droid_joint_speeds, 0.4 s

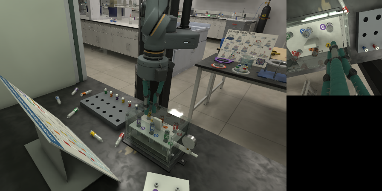R joints 39 -28 45 113 -7 26 0, 526 -166 126, 0 0 -100, -31 -95 0, 20. Torso joints 865. Camera 1062 -300 485, -86 17 -48, 17 98 5

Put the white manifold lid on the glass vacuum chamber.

[-0.02, 0.05, -0.25, -0.03, 0.03, 0.26, 0.04, 0.79, 0.000]
